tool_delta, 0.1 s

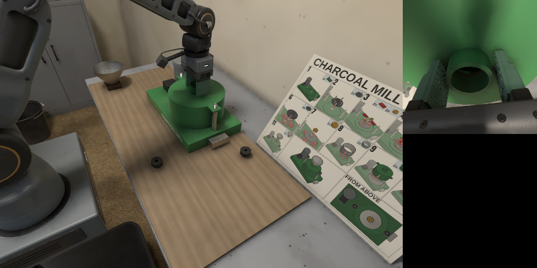R -12 366 621, -1 100 0, -52 0 86, 57. Base. Camera 521, 0 67 74, 100 -1 0

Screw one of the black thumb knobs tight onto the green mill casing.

R501499480500500500500 B500500500
